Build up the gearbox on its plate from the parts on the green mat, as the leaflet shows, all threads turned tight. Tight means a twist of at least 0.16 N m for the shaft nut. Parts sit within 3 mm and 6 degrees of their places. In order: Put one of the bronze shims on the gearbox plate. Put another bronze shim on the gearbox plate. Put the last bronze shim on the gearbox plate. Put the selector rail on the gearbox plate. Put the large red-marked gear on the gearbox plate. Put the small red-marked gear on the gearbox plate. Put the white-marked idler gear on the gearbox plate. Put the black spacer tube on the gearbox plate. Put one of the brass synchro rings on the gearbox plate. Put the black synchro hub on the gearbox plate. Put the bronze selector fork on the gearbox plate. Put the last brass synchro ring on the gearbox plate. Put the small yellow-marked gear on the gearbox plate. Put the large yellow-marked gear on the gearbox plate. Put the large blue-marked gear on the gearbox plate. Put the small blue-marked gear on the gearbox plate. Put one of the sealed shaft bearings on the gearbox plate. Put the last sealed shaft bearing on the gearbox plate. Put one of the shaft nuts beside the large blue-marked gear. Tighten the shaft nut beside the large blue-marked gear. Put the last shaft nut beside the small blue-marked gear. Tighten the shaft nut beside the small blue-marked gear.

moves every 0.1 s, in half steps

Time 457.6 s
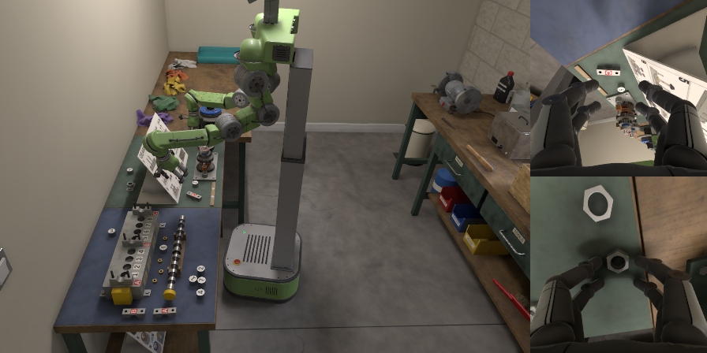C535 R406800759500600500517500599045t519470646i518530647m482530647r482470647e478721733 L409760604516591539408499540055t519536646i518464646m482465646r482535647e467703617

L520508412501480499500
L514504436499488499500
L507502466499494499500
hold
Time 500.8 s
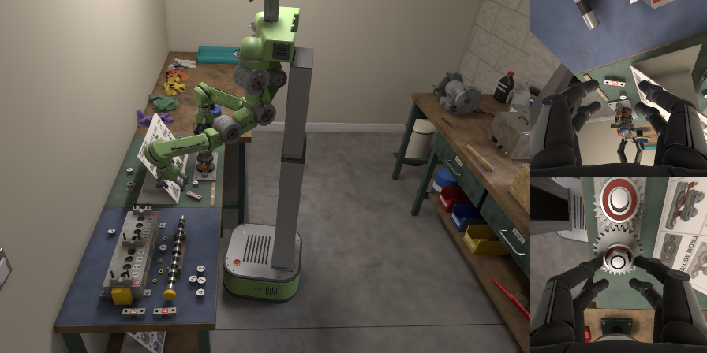C535 R430765701501600501401501490043t518470647i518530647m482525646r482475646e498728725 L411761592513591540405500532055t519536646i518464646m482465646r482535647e466702611

hold
R503496500i500499500
R503488500
R503482500
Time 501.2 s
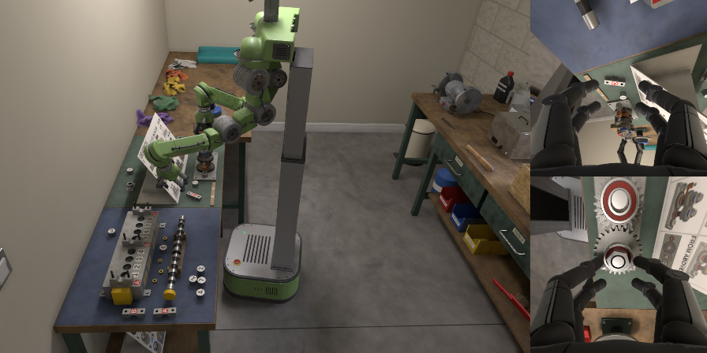C535 R430763701500600501401500490041t518471647i518529647m482528646r482473646e498727725 L411761592513591540405500532055t519536646i518464646m482465646r482535647e466702611

R503478503
R503482503
R501490501
hold
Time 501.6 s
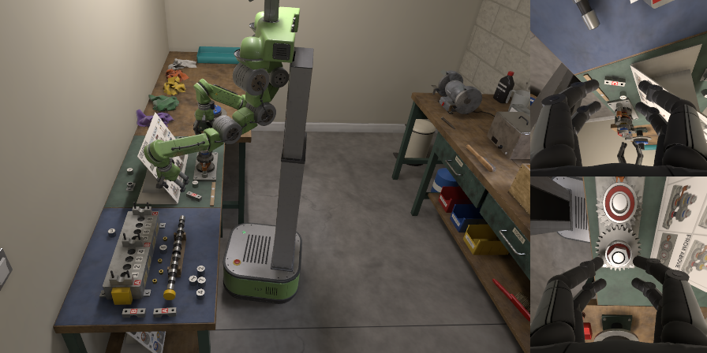C535 R430760701500600500401500490041t518471647i518528647m482528646r482473646e498725725 L411761592513591540405500532055t519536646i518464646m482465646r482535647e466702611

hold
hold
R501484504499492501500t500498500i500502500m500503501r500497501
R497468508500480500500
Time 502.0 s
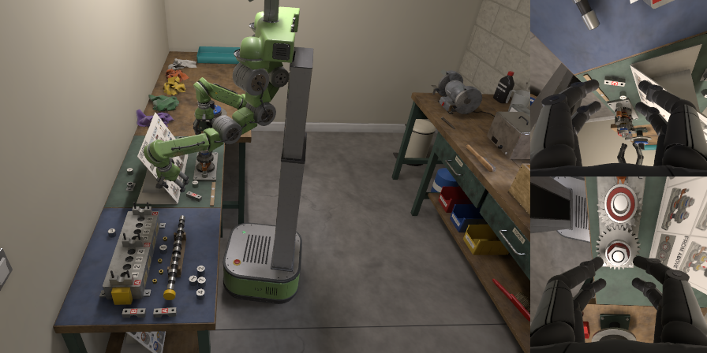C535 R430758701500600500401500485042t518471647i518529647m482529647r482471647e498724725 L411761592513591540405500532055t519536646i518464646m482465646r482535647e466702611

R491462514500462500500m500502500
R485466519500446500500r500499500
R480472523501438501500
R478478526501436501500
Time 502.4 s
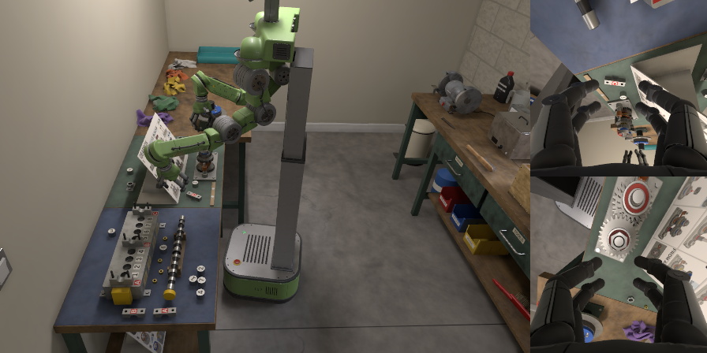C535 R426751705500600501415500448045t518470647i518530647m482530646r482470647e496716724 L411761592513591540405500532055t519536646i518464646m482465646r482535647e466702611

R476482530501436501500
R473486533501436501500
R470492535501434501500
R468496540501434501500
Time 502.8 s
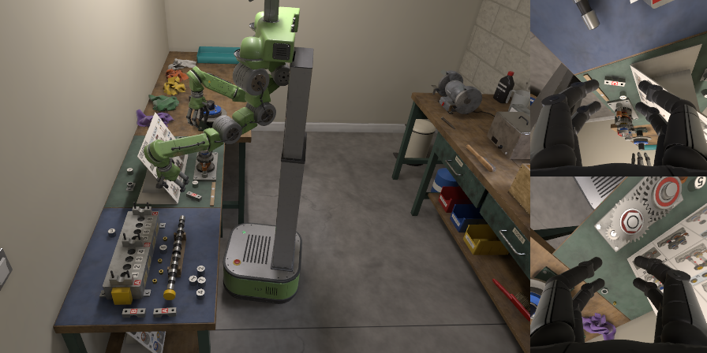C535 R419749713499600501449500414045t518470647i518530647m482530646r482470647e492712724 L411761592513591540405500532055t519536646i518464646m482465646r482535647e466702611

R462504545501436501500
R458510549501436501500
R453516556500434500500
R450522558499434501500
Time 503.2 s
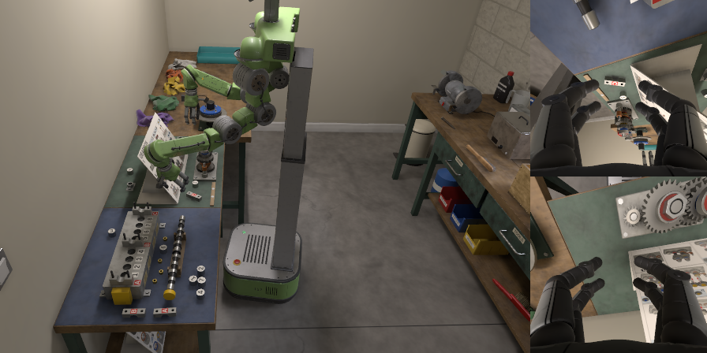C535 R410752724499600500496500400045t518469647i518530647m482530646r482470647e486710725 L411761592513591540405499532055t519536646i518464646m482465646r482535647e466702611

R447530561499434501500
R449534563501436501500
R450538561501436501500
R450542558501436501500
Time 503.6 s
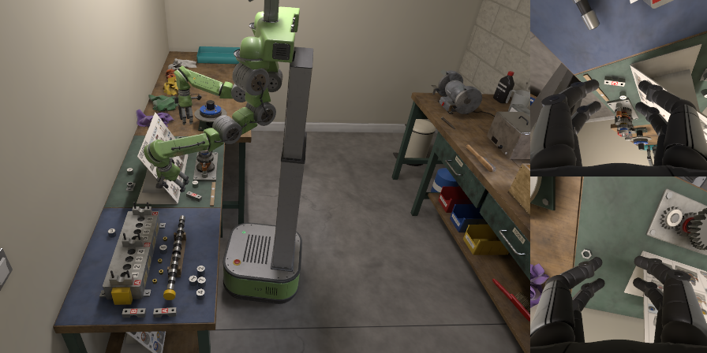C535 R398760737500600499543499410045t518469647i518530647m482530646r482470647e476709728 L411761592513591540405499532055t519536646i518464646m482465646r482535647e466702611

R455544554501434501500
R461544549501434501500
R467546541501436501500
R473546535501436501500
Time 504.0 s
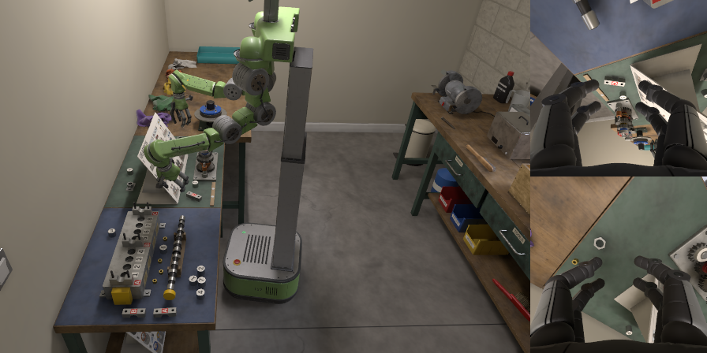C535 R390770747501600499580499440045t518469647i518530647m482530646r482470647e466709732 L411761592513591540405500532055t519536646i518464646m482465646r482535647e466702611

R477544529501434501500
R482544525501434501500
R486546521503436503500
R491546517503440503500
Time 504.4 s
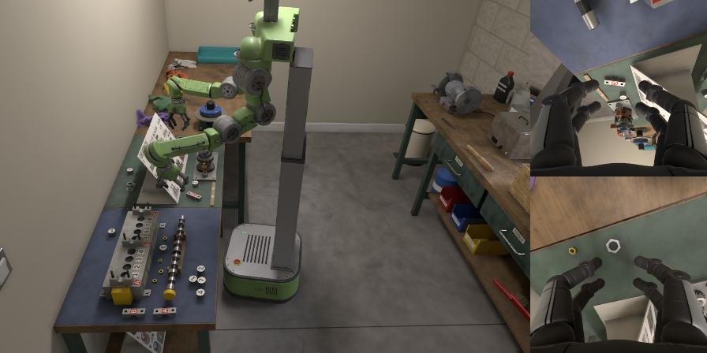C535 R386780752501600500599499485045t518469647i518530647m482530646r482470647e461709735 L411761592513591540405500532055t519536646i518464646m482465646r482535647e466702611

R494544511501452501500
R497538506500466500500
R500522503501480501500
hold
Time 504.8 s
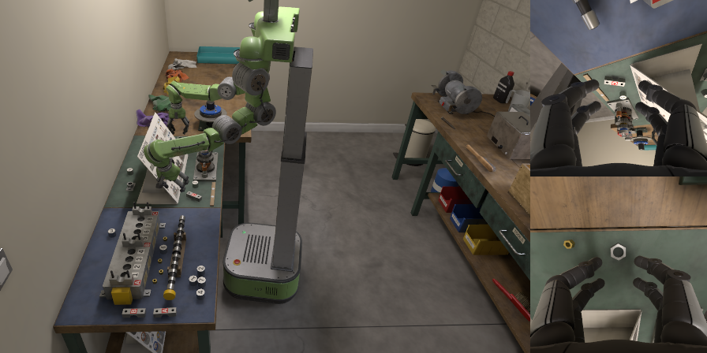C535 R385787753501600501600499507045t518469647i518530647m482530646r482470647e458710735 L411761592513591540405500532055t519536646i518464646m482465646r482535647e466702611

R503500500
hold
R503502500
R503516500
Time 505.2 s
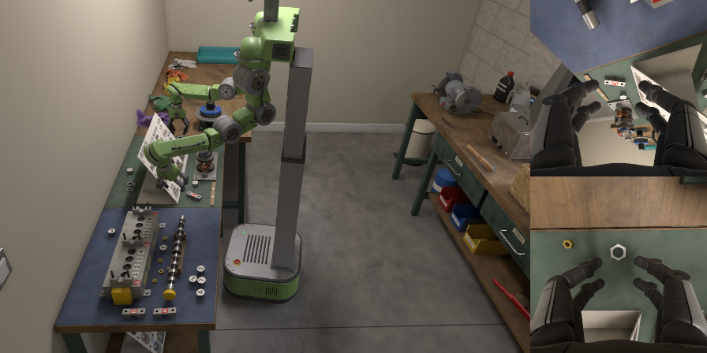C535 R385787753500600501600500507045t518469647i518530647m482530646r482470647e459711735 L411761592513591540405500532055t519536646i518464646m482465646r482535647e466702611

R503534500499500501500
R503546500
R501550499
R500540500
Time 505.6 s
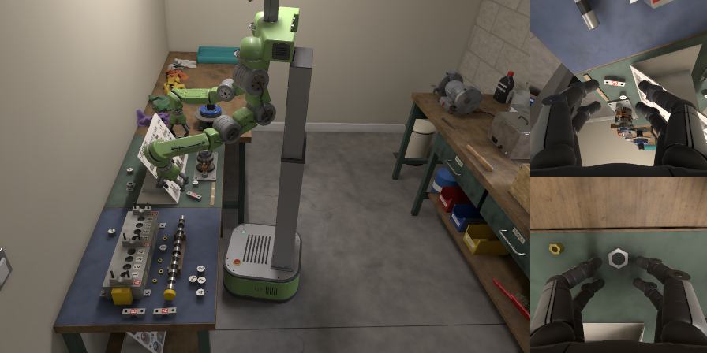C535 R385797753500600500600500507045t518469647i518530647m482530646r482470647e457713736 L411761592513591540405500532055t519536646i518464646m482465646r482535647e466702611

R503528500
R503514500499500501500
R503504500
hold
hold
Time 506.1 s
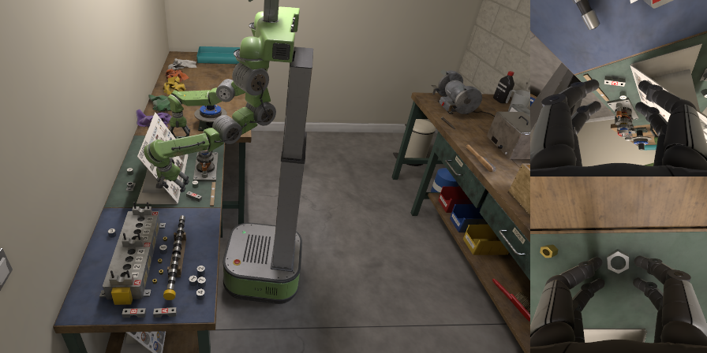C535 R385800753500600500600500507045t518469647i518530647m482530646r482470647e457714736 L411761592513591540405500532055t519536646i518464646m482465646r482535647e466702611

Rt500506500i500494500m500495500r500506500
Rt500512500i500489500m500489500r500512500
Rt500513500i500488500m500488500r500513500
Rt500513500i500488500m500488500r500513500
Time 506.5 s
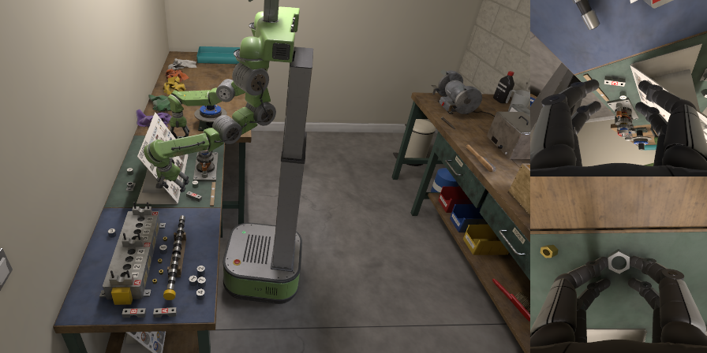C535 R385800753500600500600500507027t518480647i518523647m482520646r482481647e457714736 L411761592513591540405500532055t519536646i518464646m482465646r482535647e466702611

Rt500501499i500500499m500489500r500506499
Rt500499499i500500499m500495500r500506500
Rt500502499i500496499r500501500
Rt500518494i500478493m500485493r500518492
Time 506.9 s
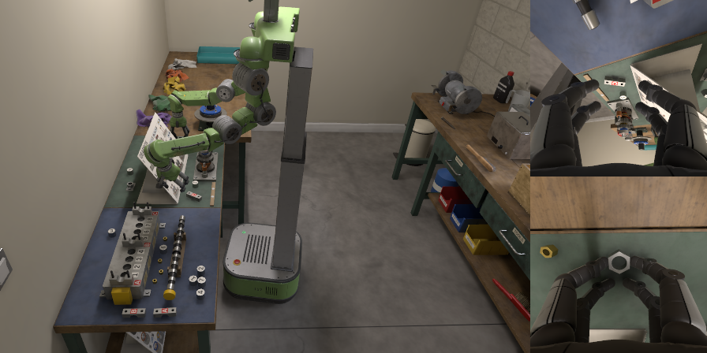C535 R385800753500600500600500507027t518480647i518523647m482513646r482487647e457714736 L411761592513591540405500532055t519536646i518464646m482465646r482535647e466702611

Rt500530487i500462482m500469482r500533481
Rt500536480i500452470m500461472r500540471
Rm500467476r500533476
Ri500451469
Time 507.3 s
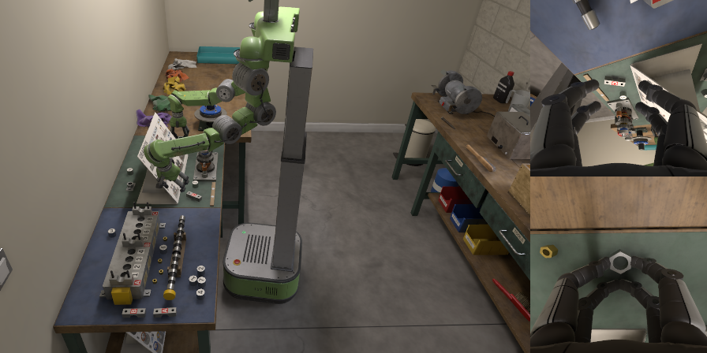C535 R385800753500600500600500507023t518484647i518522647m482506643r482496642e457714736 L411761592513591540405500532055t519536646i518464646m482465646r482535647e466702611

Ri500451470
R503494500
R503488500
R501484501
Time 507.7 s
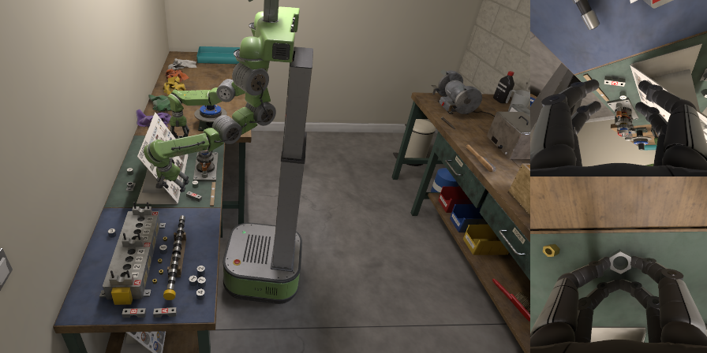C535 R385799753499600500600501507023t518484647i518522647m482506643r482496642e457714736 L411761592513591540405500532055t519536646i518464646m482465646r482535647e466702611

R503486500
hold
hold
hold
R506490495501496499500
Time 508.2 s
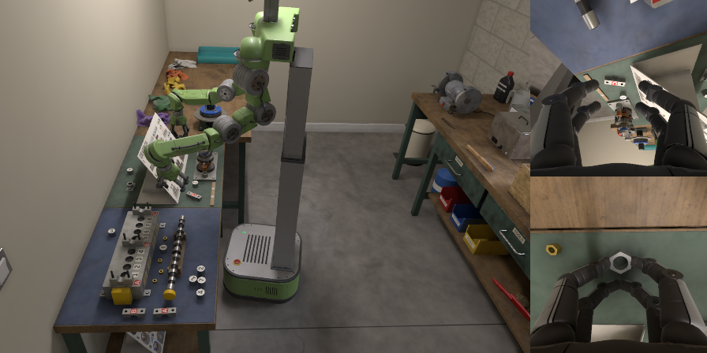C535 R385797753499600500600501507023t518484647i518522647m482506643r482496642e457713736 L411761592513591540405500532055t519536646i518464646m482465646r482535647e466702611

R511482488501492499500
R520472477501488501500
R528462469501482501500
R537448458503474500500
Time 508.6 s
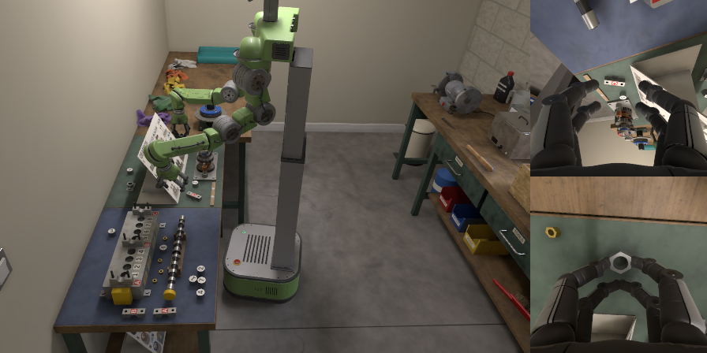C535 R388792748499600501599501516023t518484647i518522647m482506643r482496642e463714733 L411761592513591540405500532055t519536646i518464646m482465646r482535647e466702611

R542438448501468499500
R545432443499466499500
R547430441497468497500
R545428440496468496500
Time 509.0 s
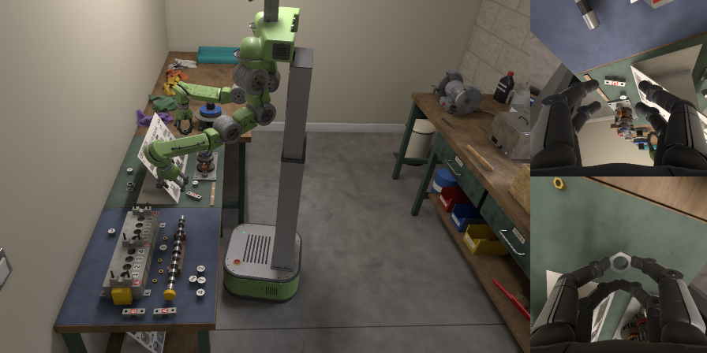C535 R397778736499600501592501539023t518484647i518522647m482506643r482496642e475712728 L411761592513591540405500532055t519536646i518464646m482465646r482535647e466702611

R546428437492468494500
R547432436489468491500
R546438434489468491500
R544448436490468492500
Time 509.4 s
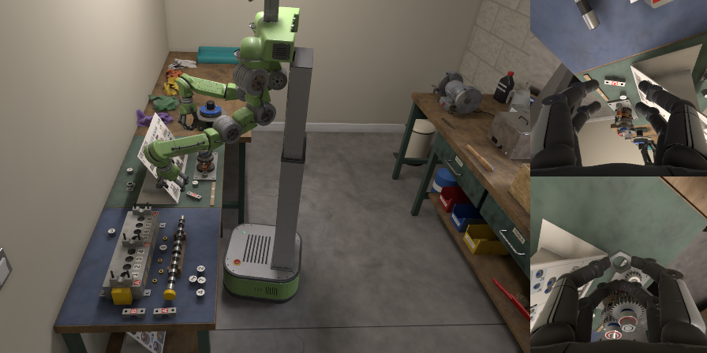C535 R407763722503600495580500559023t518484647i518522647m482506643r482496642e482706725 L411761592513591540405500532055t519536646i518464646m482465646r482535647e466702611

R544458436495466494500e518488490
R543466440496464496500e516498491
R540470442497464497500e516500491
R541476444499464499500e517498492
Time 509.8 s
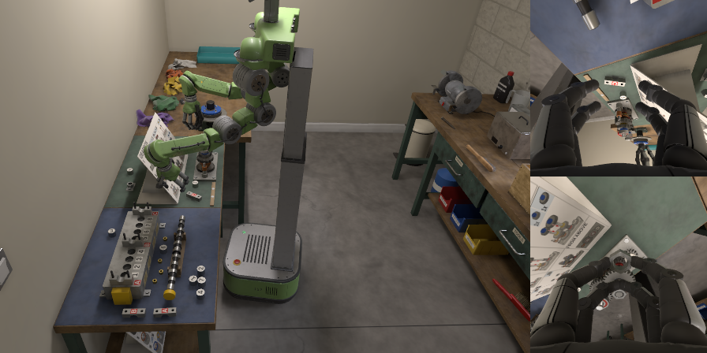C535 R416755709507600494562500578023t518484647i518522647m482506643r482496642e487705723 L411761592513591540405500532055t519536646i518464646m482465646r482535647e466702611

R539478445501464501500e517500492
R537482448501464501500e516502494
R536484451501464501500e516500497
R536486451500466503500e517498498
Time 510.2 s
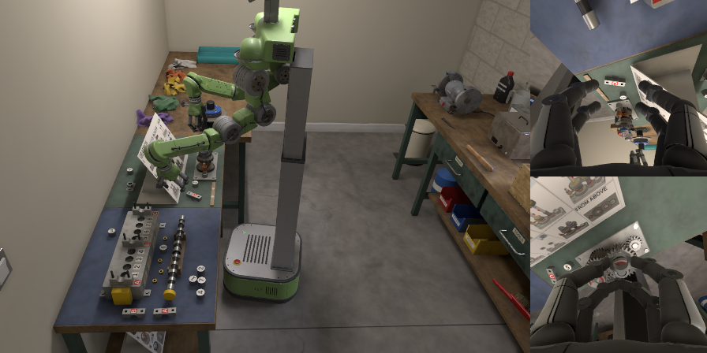C535 R423751697507600498539499592023t518484647i518522647m482506643r482496642e491705722 L411761592513591540405500532055t519536646i518464646m482465646r482535647e466702611

R536490451501466504500
R538494452501464504500
R538498452500466506500
R536506454500466506500
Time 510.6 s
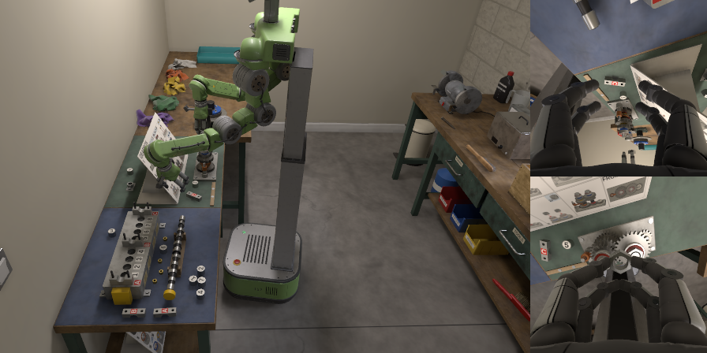C535 R431750686503600500514499599023t518484647i518522647m482506643r482496642e495705722 L411761592513591540405500532055t519536646i518464646m482465646r482535647e466702611

R532516458498468504500
R526528469500476503500
R517534480500486503500
R509524492499492501500
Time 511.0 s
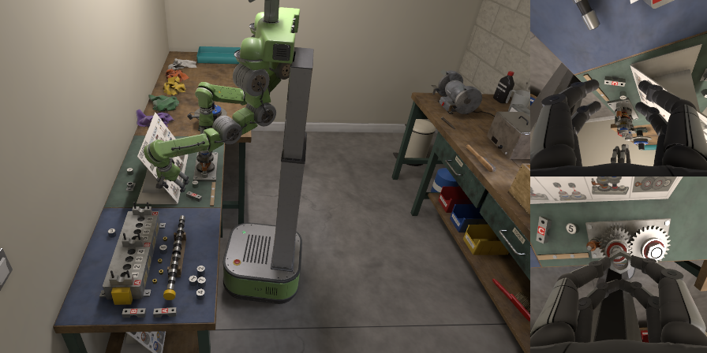C535 R436756679500600501496499600023t518484647i518522647m482506643r482496642e496708723 L411761592513591540405500532055t519536646i518464646m482465646r482535647e466702611

hold
hold
hold
hold
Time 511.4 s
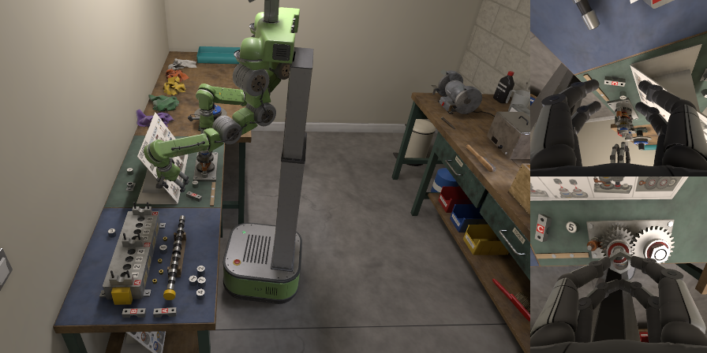C535 R436757679500600501494499600023t518484647i518522647m482506643r482496642e497709723 L411761592513591540405500532055t519536646i518464646m482465646r482535647e466702611

R504512499
R503526497
R503526497
R503518500
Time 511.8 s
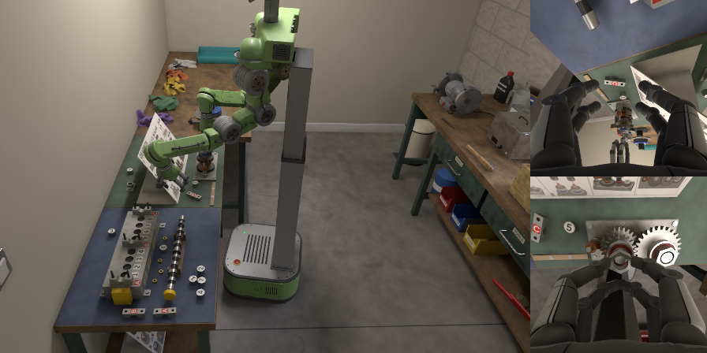C535 R436761678500600501494499600023t518484647i518522647m482506643r482496642e497711723 L411761592513591540405500532055t519536646i518464646m482465646r482535647e466702611

R503514500
R501512501499504501500
R501508499499524501500
R500502494500548500500t500533482
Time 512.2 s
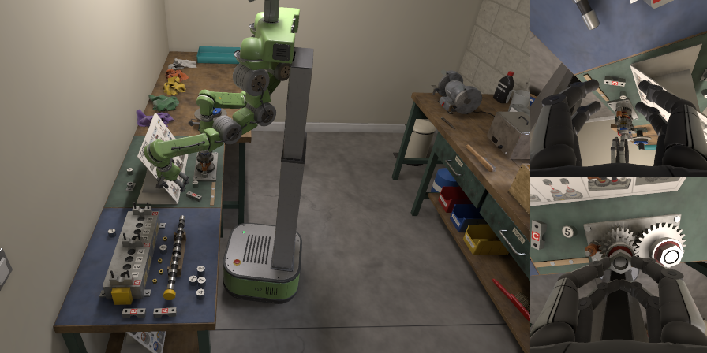C535 R436763677500600500507500600023t518484646i518522647m482506643r482496642e497713723 L411761592513591540405500532055t519536646i518464646m482465646r482535647e466702611

R496500490500578500500
R494500487500602500500
R491500490500612500500
R489500491500614500500
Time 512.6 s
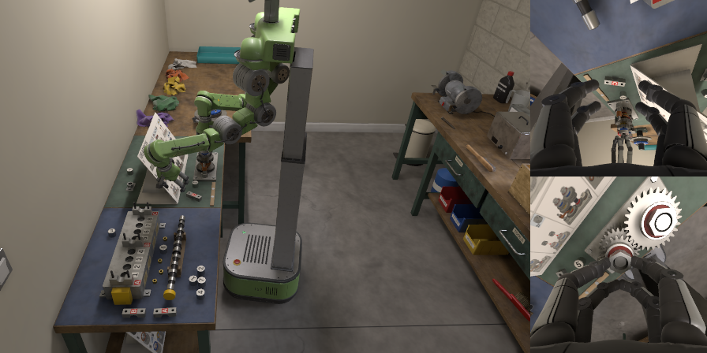C535 R434763675500600501573499569023t518484647i518522647m482506643r482496642e494716721 L411761592513591540405500532055t519536646i518464646m482465646r482535647e466702611

R486500494500614500500
R485500498499614501500
R486500502499614501500
R486500505500614500500
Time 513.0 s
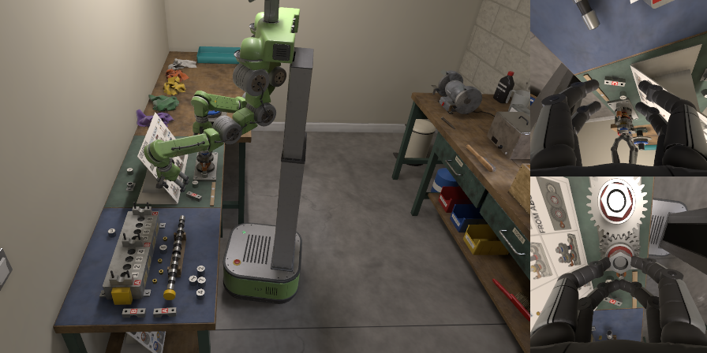C535 R430763674500600500600500491023t518484647i518522647m482506643r482496642e491720719 L411761592513591540405500532055t519536646i518464646m482465646r482535647e466702611

R485500508500612500500
R488500511500612500500
R491500514500614500500
R494500517500614500500
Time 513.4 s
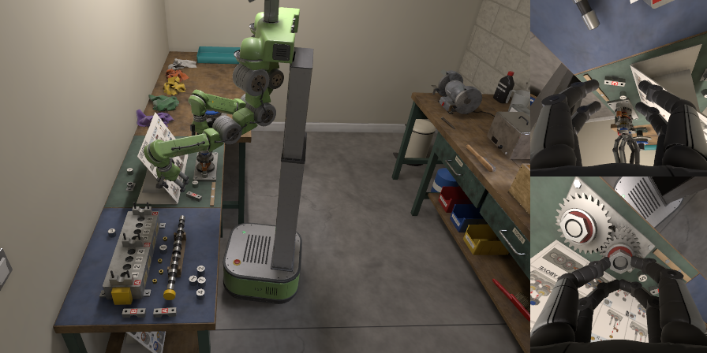C535 R428764676501600500559499419023t518484647i518522647m482506643r482496642e489723718 L411761592513591540405500532055t519536646i518464646m482465646r482535647e466702611

R498500518500614500500e503506506
R501500518500612500500e507500507
R505500520500614500500e511500509
R509500519500614500500e512502511
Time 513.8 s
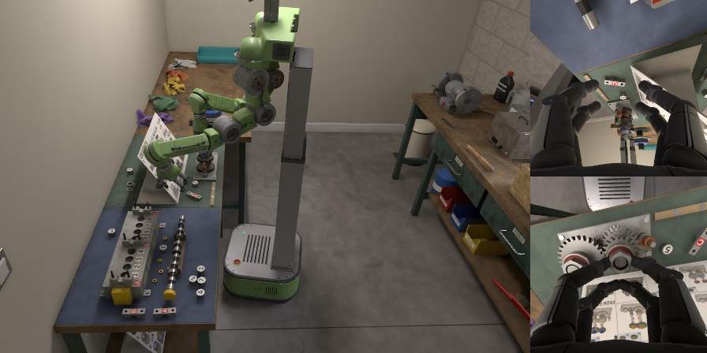C535 R428764680500600499479499402023t518484646i518523647m482506643r482496642e490724719 L411761592513591540405500532055t519536646i518464646m482465646r482535647e466702611

R512500516500614500500e514502509
R513500515500614500500e514502509
R516500512500614500500e512502508
R518500508500608500500e512502508
